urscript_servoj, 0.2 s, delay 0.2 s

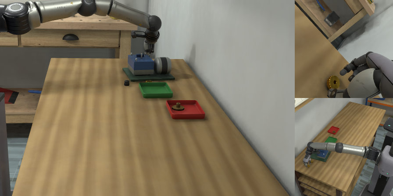R joints 115 56 -57 40 76 -72 -98, 351 -669 27, 0 0 -100, 100 5 0, 20, tips 13 17 105, 13 61 105, 5 37 62, -8 34 56. Torso joints 713. Base. Camera -1633 -618 549, 94 -3 -34, -1 -100 4
servoj([2.0015, 0.9807, -0.9984, 0.6949, 1.3329, -1.2574, -1.7081])
rq_move(193)
set_thumb([0.013, 0.017, 0.105])
set_index([0.013, 0.061, 0.105])
set_middle([0.005, 0.037, 0.062])
set_ring([-0.008, 0.034, 0.056])
set_torso([0.713])
set_base([0.000, 0.000, 0.0000])

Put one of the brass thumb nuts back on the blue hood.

servoj([1.9348, 0.9812, -0.9862, 0.6914, 1.3922, -1.2570, -1.7261])
rq_move(192)
set_thumb([0.012, 0.017, 0.104])
set_index([0.012, 0.062, 0.105])
set_base([0.000, 0.000, 0.0001])
